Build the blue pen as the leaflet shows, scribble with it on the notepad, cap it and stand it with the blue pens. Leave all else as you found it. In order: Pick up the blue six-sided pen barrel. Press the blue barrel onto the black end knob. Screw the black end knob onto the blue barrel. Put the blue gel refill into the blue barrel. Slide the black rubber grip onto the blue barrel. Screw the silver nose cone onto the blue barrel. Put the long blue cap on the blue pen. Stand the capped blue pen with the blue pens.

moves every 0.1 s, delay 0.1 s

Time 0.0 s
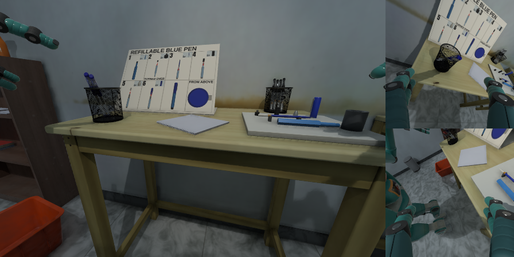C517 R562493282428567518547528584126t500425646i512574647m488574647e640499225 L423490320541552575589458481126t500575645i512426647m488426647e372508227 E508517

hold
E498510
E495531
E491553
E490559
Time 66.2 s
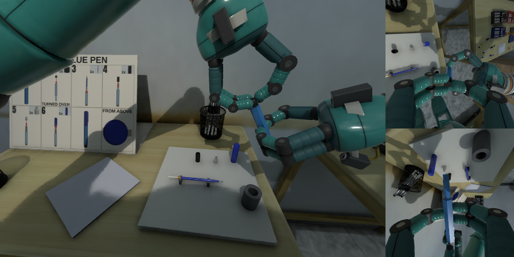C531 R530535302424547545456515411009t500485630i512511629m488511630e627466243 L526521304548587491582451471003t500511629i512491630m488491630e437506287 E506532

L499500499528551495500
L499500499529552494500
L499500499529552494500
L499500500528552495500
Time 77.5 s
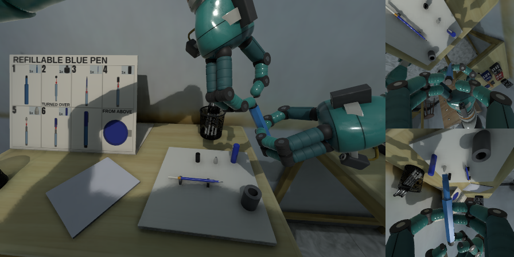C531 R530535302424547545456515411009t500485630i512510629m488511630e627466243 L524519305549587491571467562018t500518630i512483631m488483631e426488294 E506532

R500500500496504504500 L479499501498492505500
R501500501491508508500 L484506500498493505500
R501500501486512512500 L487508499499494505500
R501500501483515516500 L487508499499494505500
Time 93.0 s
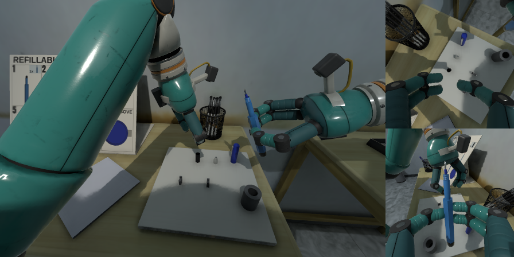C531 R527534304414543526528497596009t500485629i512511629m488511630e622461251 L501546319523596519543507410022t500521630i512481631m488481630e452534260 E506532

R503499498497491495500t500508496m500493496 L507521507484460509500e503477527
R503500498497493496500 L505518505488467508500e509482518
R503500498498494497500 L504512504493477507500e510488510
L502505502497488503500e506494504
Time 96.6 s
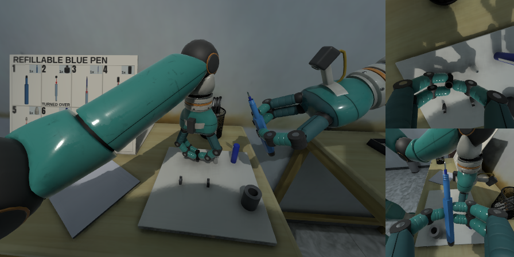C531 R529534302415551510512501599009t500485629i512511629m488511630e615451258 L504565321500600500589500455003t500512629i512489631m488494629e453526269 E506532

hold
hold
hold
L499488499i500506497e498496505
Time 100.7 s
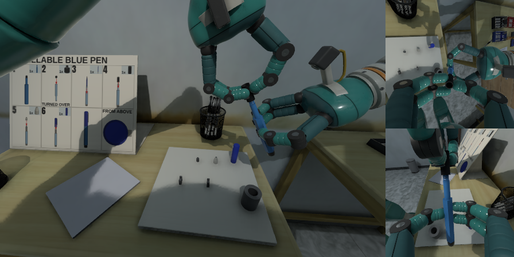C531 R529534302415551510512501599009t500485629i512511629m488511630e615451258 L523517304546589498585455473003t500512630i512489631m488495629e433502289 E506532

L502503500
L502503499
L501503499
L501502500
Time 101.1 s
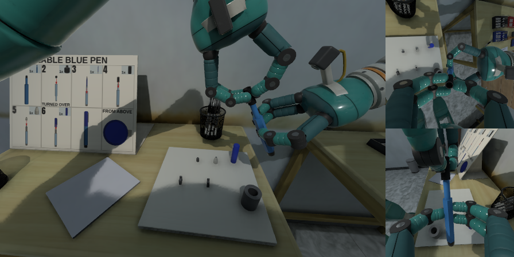C531 R529534302415551510512501599009t500485629i512511629m488511630e615451258 L524518304547588498585455473003t500512630i512489631m488495629e433503289 E506532

hold
hold
hold
L501502500
L502504500
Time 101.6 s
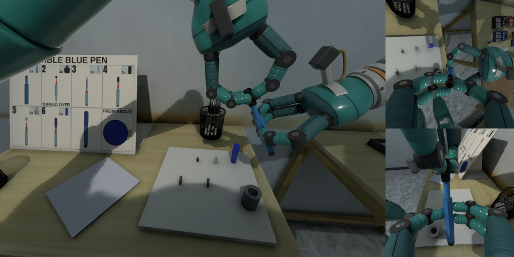C531 R529534302415551510512501599009t500485629i512511629m488511630e615451258 L524519304546589498585455473003t500512630i512489631m488495629e434503288 E506532

L503507499
L505508499
L505509499
L505509499
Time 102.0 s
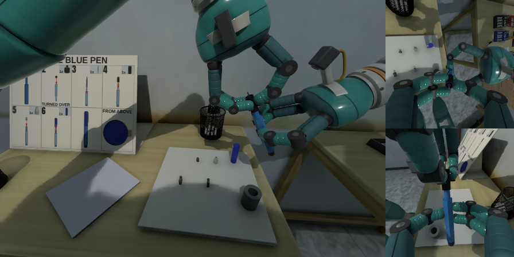C531 R529534302415551510512501599009t500485629i512511629m488511630e615451258 L526522303546589498585455473003t500512630i512489631m488495629e434505288 E506532

L504507500
L503505500
L502503500
hold
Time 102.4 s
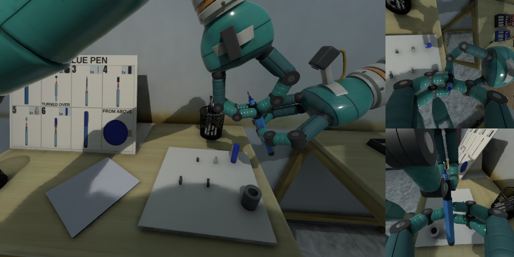C531 R529534302415551510512501599009t500485629i512511629m488511630e615451258 L527525303546589498585455473003t500512630i512489631m488495629e435506287 E506532

hold
Lt500498499i500505497
Lt500499500i500502499
Lt500501500i500499500m500499500
Lt500502500i500498500m500498500
Lt500504500i500496500m500496500
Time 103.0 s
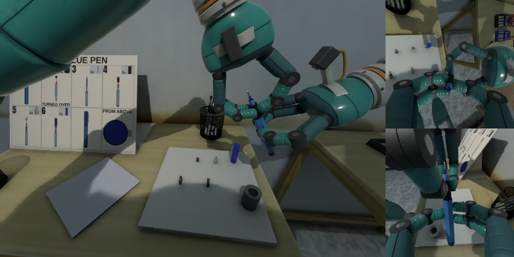C531 R529534302415551510512501599009t500485629i512511629m488511630e615451258 L527525303546589498585455473003t500513630i512489631m488495629e435506287 E506532

Lt500505500i500495500m500495500
Ri500492496m500494498 Lt500506500i500494500m500490501
Lt500503500
Lm500493502
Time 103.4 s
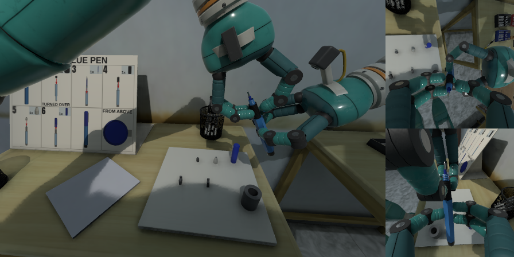C531 R529534302415551510512501599009t500485629i512511629m488511630e615451258 L527525303546589498585455473014t500518630i512484631m488489629e435506287 E506532

Lm500496501
hold
hold
L499499500
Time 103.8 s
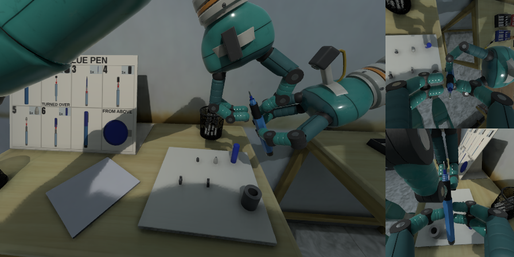C531 R529534302415551510512501599009t500485630i512511629m488512631e615451258 L527525303546589498585455473020t500519630i512482631m488482631e435506287 E506532

L497495500
L494489500
L491483501
R502500500 L488481502500501501500
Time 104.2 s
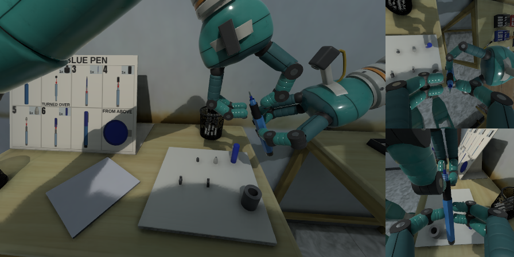C531 R529534302415551510512501599009t500485630i512511629m488512631e615451258 L526522303547588498585455473020t500519630i512482631m488482631e435505288 E506532

R514500499 L484490505502504503500
R525501497500500499500 L480502509504508506500
R519501498 L478512512505512509500
R507500499 L479519514506514510500
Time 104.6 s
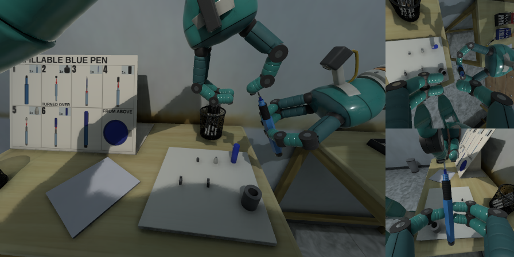C531 R534534302415552510512501599009t500485630i512511629m488512631e617450255 L519518305542591498585459466020t500519630i512482631m488482631e431501289 E506532

L481524514506514510500
L485526514505514510500
L492528513504514510500
L497532512504514510500
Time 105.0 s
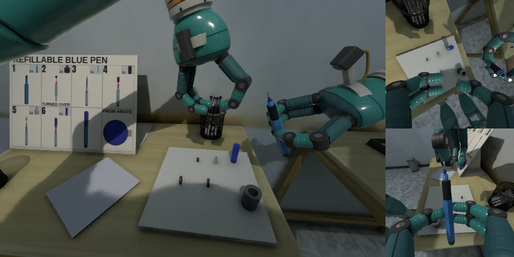C531 R536534301415552510512501599009t500485630i512511629m488512631e617449255 L511528311528596498581475446020t500519630i512482631m488482631e429499290 E506532

L504536511504514510500
L508539511503515510500
L513541511503515510500
L515541510503514510500
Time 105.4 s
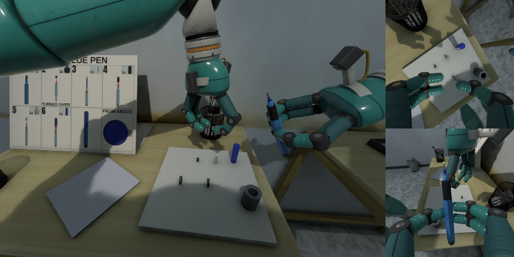C531 R536535301415552510512501599009t500485630i512511629m488512631e617449255 L511543316513599499569490429020t500519630i512482631m488482631e435500290 E506532

L513535508502511508500
L510526506501509506500
L505513504
L502504501
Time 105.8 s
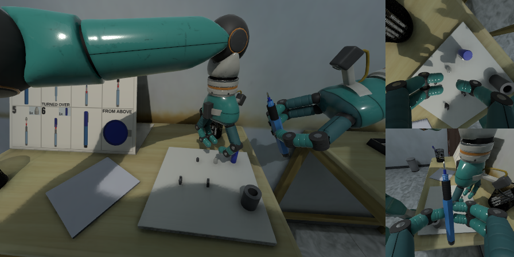C531 R536535301415552510512501599009t500485630i512511629m488512631e617449255 L516558320500600500556500417020t500519630i512482631m488482631e448500289 E506532

hold
L500501499500500500500
L500502500
L501509500e501500500
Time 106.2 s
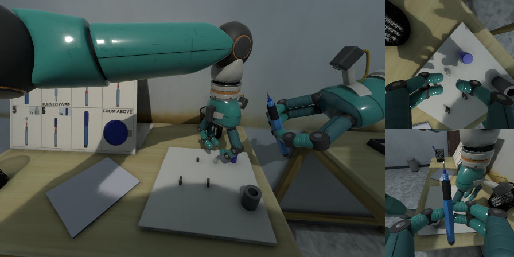C531 R536534301415552510512501599009t500485630i512511629m488512631e617449255 L517560320500600500555500417020t500519630i512482631m488482631e449501289 E506532

L501518500
L501522500
R500500500i500493496m500493496 L501521500
L501515500
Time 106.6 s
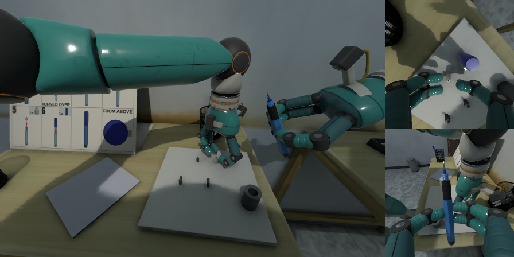C531 R536535301415552510512501599009t500485630i512511629m488512631e617449255 L517566320500600500555500417020t500519630i512482631m488482631e450502288 E506532

L500509501
hold
L500501500
Lt500495500i500505500m500504500
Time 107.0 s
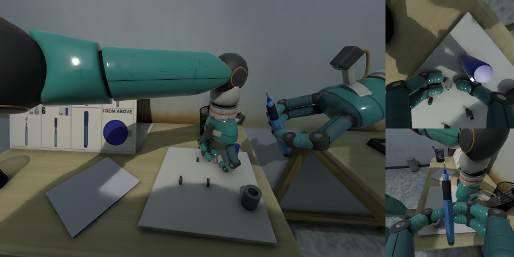C531 R536535301415552510512501599009t500485630i512511629m488511630e617449255 L517571321500600500555500417020t500519630i512482631m488482631e451504287 E506532

Lt500494500m500505500
Li500505500m500505500
Lt500496500i500505500m500505500
Li500505500m500505500
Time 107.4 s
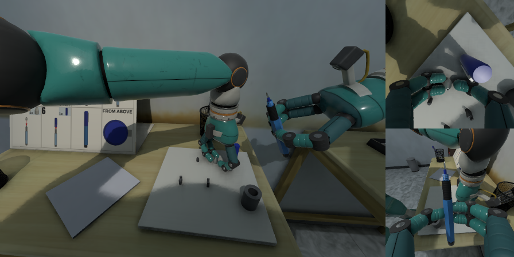C531 R536535301415552510512501599009t500485630i512511629m488511630e617449255 L517571320500600500555500417011t500514630i512486631m488486631e451504287 E506532

Lt500497500i500505500m500505500
Lt500496500i500505500m500505500
Lt500501500i500505500m500500499
Lt500500499i500501499m500501499
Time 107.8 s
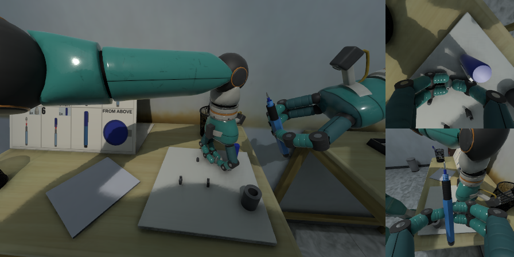C531 R536535301415552510512501599009t500485630i512511629m488511630e617449255 L517571320500600500555500417003t500511630i512491631m488491631e451504287 E506532

Lt500498497i500501498m500502498
Lt500497498m500502499
L500497500m500502500
L500494500i500501500
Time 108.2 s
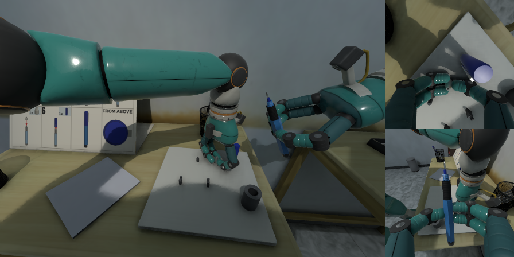C531 R536535301415552510512501599009t500485630i512511629m488511630e617449255 L517571320500600500555500417002t500511629i512492630m488491630e451504287 E506532

L500491500t500499500
L500490500m500502499
L500493500
hold
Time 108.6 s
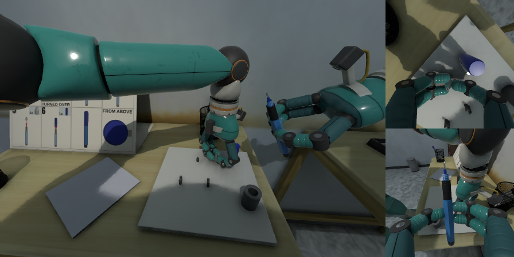C531 R536535301415552510512501599009t500485630i512511629m488511630e617449255 L517567320500600500555500417002t500511629i512492631m488491631e450503288 E506532

Lt500498499i500502499
hold
L500498500
R498500500 L500488500m500502499
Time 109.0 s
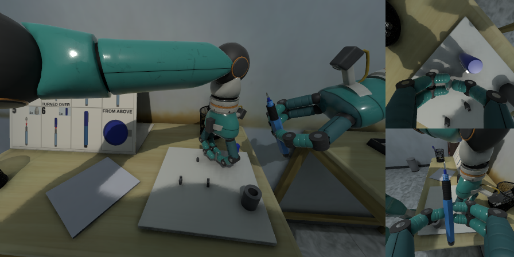C531 R536535301415552510512501599009t500485630i512511629m488511630e617449255 L517567320500600500555500417002t500511629i512492630m488492631e450503288 E506532

R496500501 L497476499500499499500
R495500501 L491464497499495496500
R496500500 L484456494498490492500e466491506
R496500500 L480454493498487491500t500497499
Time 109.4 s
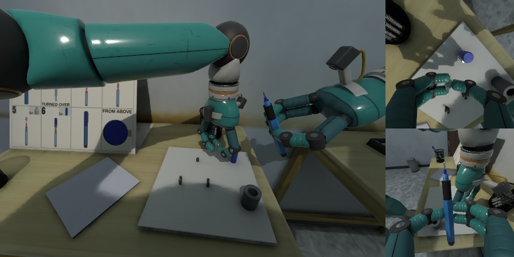C531 R535535302415552510512501599009t500485630i512511629m488511630e617450255 L516557320502600500558498418002t500511629i512492630m488492631e446500290 E506532

R495500500 L480453492497486491500m500503499
R495501501 L482453491496486490500i500502499
R496500501 L486452489495485489500
R496500500 L495453487493482487500
